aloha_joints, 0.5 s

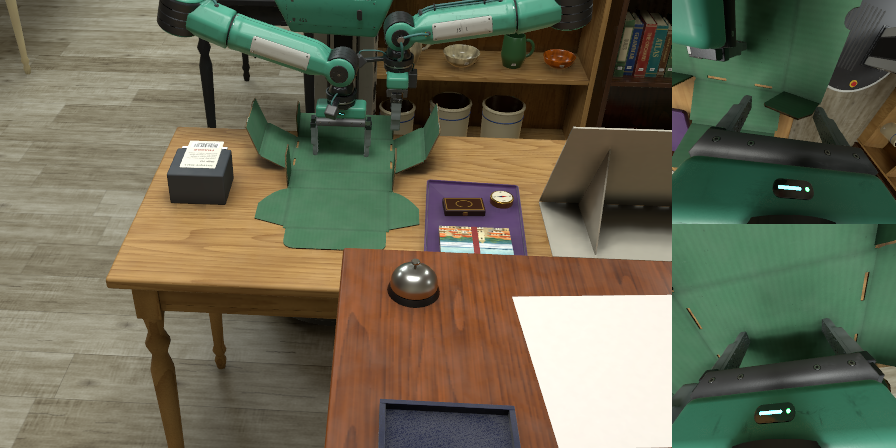R joints 88 6 -106 96 -94 74 -95, 486 82 15, 1 0 -100, 10 -100 0, 108. L joints 91 53 -103 134 82 -81 -2, 396 197 70, -1 0 -100, -99 -11 1, 92. Torso joints 562. Base. Camera 2074 331 954, -80 -13 -58, -16 99 0
[1.589, 0.919, -1.804, 2.341, 1.438, -1.405, -0.032, 0.84, 1.540, 0.110, -1.846, 1.681, -1.641, 1.296, -1.654, 0.98, 0.562, 0.000, 0.000, 0.000]

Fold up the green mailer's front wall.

[1.616, 0.907, -1.765, 2.220, 1.495, -1.425, -0.143, 0.82, 1.523, 0.109, -1.858, 1.671, -1.654, 1.280, -1.661, 0.98, 0.560, 0.000, 0.000, 0.000]
